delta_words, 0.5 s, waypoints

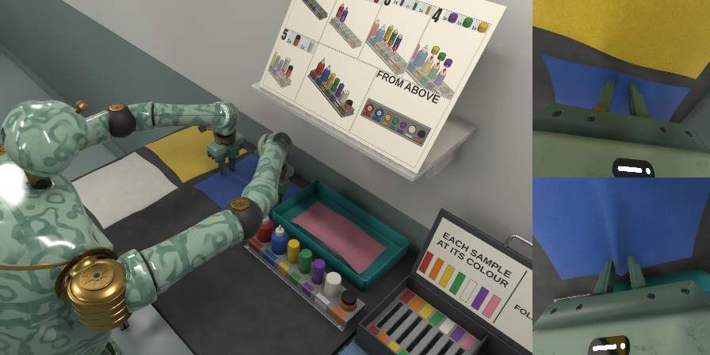R 25 948 965, 0 100 0, 72 0 69, 25. L -122 948 1118, 0 100 1, 73 -1 69, 25. Base. Camera 962, 0 66 75, 100 0 0

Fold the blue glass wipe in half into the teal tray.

R right 1 down 2 tipaway 0 close 10 L right 1 down 2 away 1 tipaway 0 close 11
